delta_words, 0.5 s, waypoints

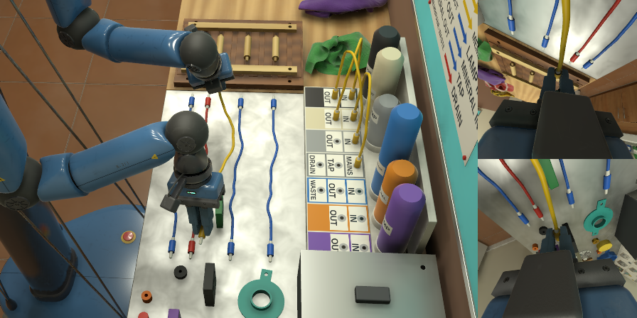R -87 1009 610, 7 96 -26, 97 -13 -22, 12. L -67 1009 996, 12 88 46, -97 20 -14, 12. Base. Camera 1111, -1 79 61, 100 2 0

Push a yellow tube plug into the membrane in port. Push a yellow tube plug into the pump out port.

R right 69 up 35 away 26 tipaway 16 cw 19 tipright 15 close 12 L right 50 up 36 near 25 tipnear 20 ccw 18 tipright 12 close 12 B500500500
